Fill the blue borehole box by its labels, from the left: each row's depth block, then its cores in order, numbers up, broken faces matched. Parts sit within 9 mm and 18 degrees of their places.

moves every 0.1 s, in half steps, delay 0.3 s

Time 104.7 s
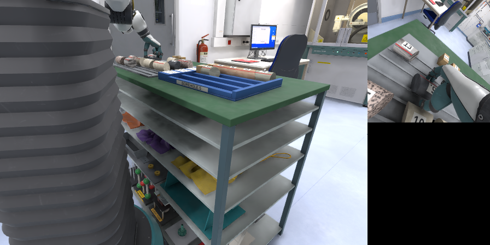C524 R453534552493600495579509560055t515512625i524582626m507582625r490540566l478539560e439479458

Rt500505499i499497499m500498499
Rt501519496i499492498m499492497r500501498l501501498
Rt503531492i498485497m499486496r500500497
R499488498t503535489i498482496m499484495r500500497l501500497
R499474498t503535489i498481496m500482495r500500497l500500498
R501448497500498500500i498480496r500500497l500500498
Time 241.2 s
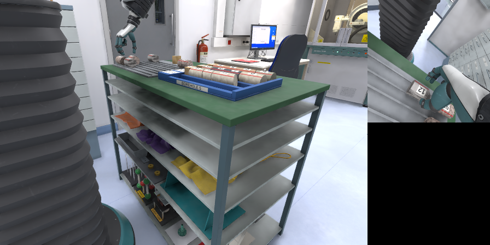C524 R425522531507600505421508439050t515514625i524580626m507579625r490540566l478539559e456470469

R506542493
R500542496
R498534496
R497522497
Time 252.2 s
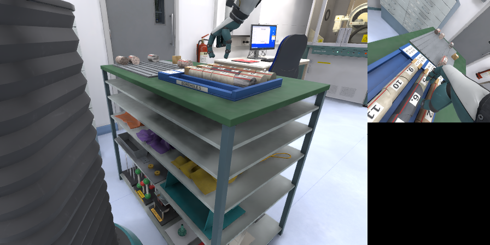C524 R535519460500600499429501571051t515514624i524579625m506580625r490540566l479539559e516463377

R498496496500500500500
hold
hold
hold
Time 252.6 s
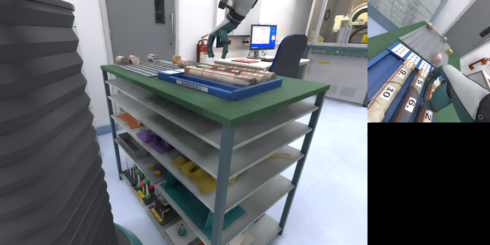C524 R535519464500600500437500578051t515514624i524579625m506580625r490540566l479539559e515464376

hold
hold
R500498500
hold
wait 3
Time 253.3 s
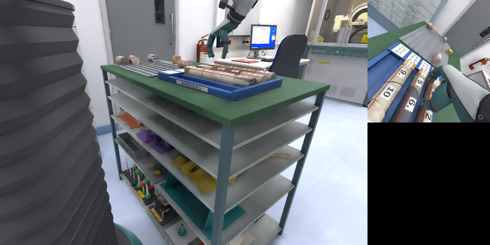C524 R535519464500600500437500578051t515514624i524579625m506580625r490540566l479539559e515464376

B503501500
B507503500
R496496500 B513505500
B519508500
B524510500
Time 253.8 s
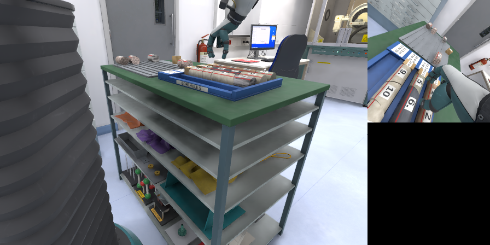C524 R535519464500600500437500578051t515514624i524579625m506580625r490540566l479539559e515464377

B528512500
B532513500
B537515500
B541517500
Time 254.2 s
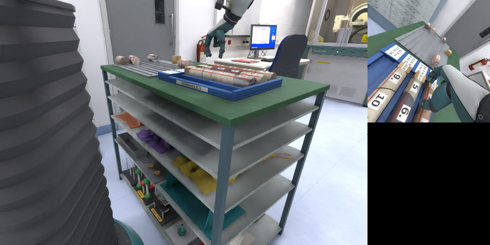C524 R532519471500600500437500578051t515514624i524579625m506580625r490540566l479539559e512464384

B545519500
B547520500
B549520500
B551521500
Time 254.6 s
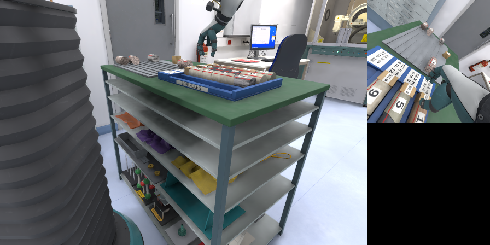C524 R525519486500600500437500578051t515514624i524579625m506580625r490540566l479539559e505464399

B553522500
B553522500
B553522500
B553522500
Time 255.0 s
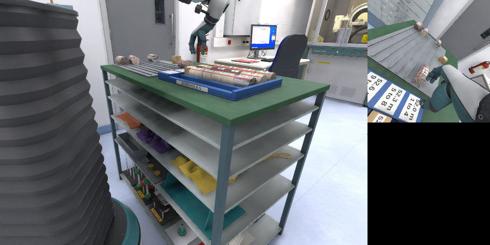C524 R516519507500600500437500578051t515514624i524579625m506580625r490540566l479539559e496464420

B551521500
B549521500
B548520500
B546519500
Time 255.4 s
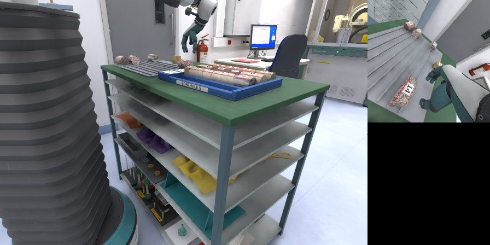C524 R506519529500600500437500578051t515514624i524579625m506580625r490540566l479539559e487464442

B542517501
B538516501
B534514500
B530512499
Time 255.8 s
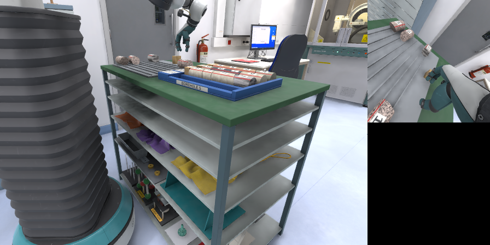C524 R498519550500600500437500578051t515514624i524579625m506580625r490540566l479539559e478464462

B524510500
B520508500
B515506500
B510504500
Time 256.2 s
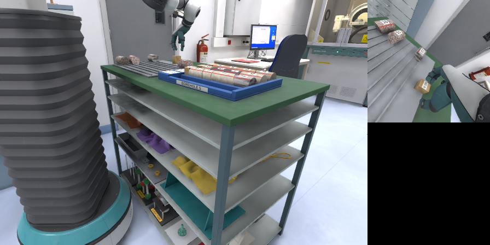C524 R491519565500600500437500578051t515514624i524579625m506580625r490540566l479539559e472464477

hold
hold
hold
hold
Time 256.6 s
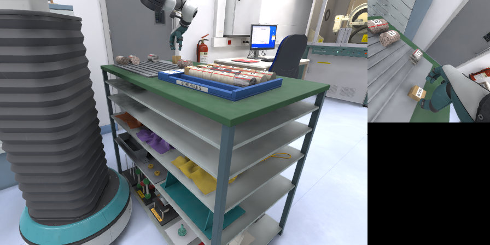C524 R488519572500600500437500578051t515514624i524579625m506580625r490540566l479539559e469464484

hold
hold
R498508496t500505500i500495500m500495500
R501520491
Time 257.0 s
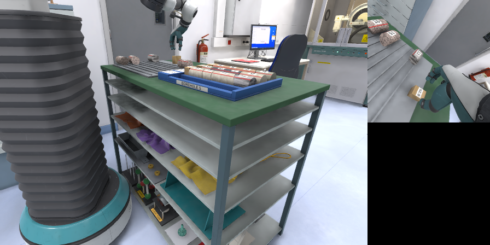C524 R488519571500600500437500578051t515514624i524579625m506580625r490540566l479539559e468464484

R501536491t500505500i500495500m500495500
R499542494i500499500m500499500
R497542497t500509499i500495499m500496499r500500498l500500499
R497534499t500502500i500498500m500498500r500500499l501500500
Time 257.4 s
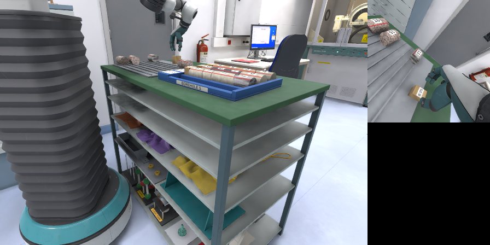C524 R488521571500600500437500578043t515517624i524576625m506576625r490540566l479539559e468465484

R496522500t500499500i500501500m501500500r500500501
R497512499m500502500r500500501l500500501
R497504497i500501500
hold
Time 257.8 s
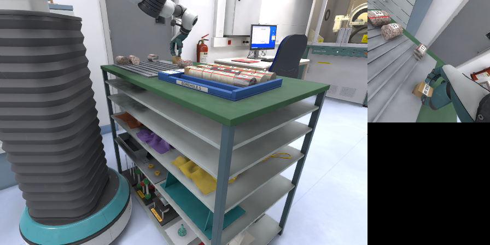C524 R489529570500600500437500578033t515524624i523571625m506572625r490540565l479539559e465469486

hold
hold
Rt500505500i500496500m500496500
R497496499
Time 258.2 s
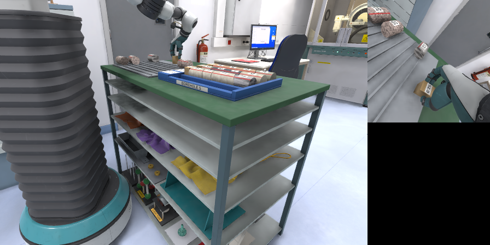C524 R489532570500600500437500578038t515520624i524574625m506574625r490540566l478539560e464470486

Ri500496500m500496500
Rt500503500i500496500m500496500
Rt500503500i500496500m500496500
Rt500499500i501500500m500496500
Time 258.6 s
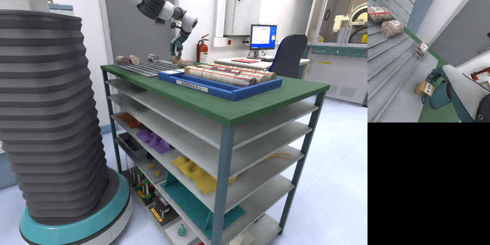C524 R489532570500600500437500578030t515525624i523570625m506570625r490540566l478539560e464470486

Rt500507498i500497499m500498499l500500499
Rt501521494i499491497m500493497r500500497l501500498
Rt503532488i498485495m500487494l501500497
Rt504533487i498484495m499485494r500500497
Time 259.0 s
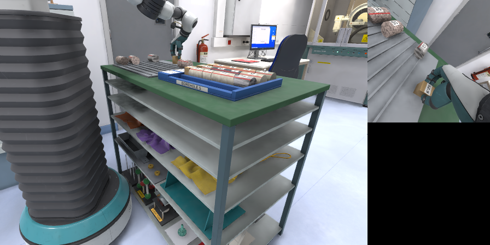C524 R489532570500600500437500578028t515524624i524568625m506567625r490540566l478539560e464470486

R497494499i497483495m499484494r500500497l501500497
R497482499r500500497
R497466497r500500497l501501498
R498442496r500500497l500500498
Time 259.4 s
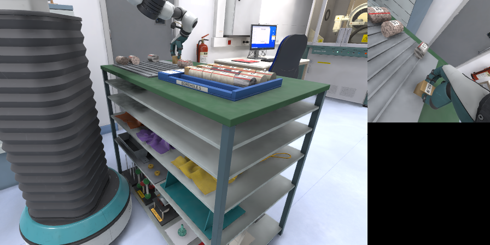C524 R489532570500600500437500578024t515528624i524567625m506567625r490540563l479539557e464470486

R499422492500494500500
R500416478500474500500r500501497l500501498
R500426459499452498500
R497456442500436500500
